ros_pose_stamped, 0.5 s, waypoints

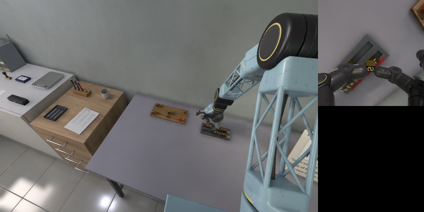R 695 60 834, 13 5 -99, 79 60 13, 10, tips 0 -18 158, 30 95 176, 0 15 160, -30 100 174. Camera 18 224 1645, 67 17 -72, 25 -97 0
pose: {position: {x: 0.6953, y: 0.0604, z: 0.8344}, orientation: {x: 0.444, y: 0.893, z: 0.051, w: 0.049}}
gripper: {position: 0.0104}
thumb: {thumb_x: 0.0000, thumb_y: -0.0183, thumb_z: 0.1582}
index: {index_x: 0.0303, index_y: 0.0950, index_z: 0.1758}
middle: {middle_x: 0.0000, middle_y: 0.0154, middle_z: 0.1600}
ring: {ring_x: -0.0303, ring_y: 0.1003, ring_z: 0.1745}

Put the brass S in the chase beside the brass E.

pose: {position: {x: 0.6777, y: 0.0283, z: 0.8091}, orientation: {x: 0.703, y: 0.706, z: 0.042, w: 0.079}}
gripper: {position: 0.0000}
thumb: {thumb_x: 0.0000, thumb_y: -0.0138, thumb_z: 0.1556}
index: {index_x: 0.0303, index_y: 0.0958, index_z: 0.1757}
middle: {middle_x: 0.0000, middle_y: 0.0080, middle_z: 0.1564}
ring: {ring_x: -0.0303, ring_y: 0.1002, ring_z: 0.1745}
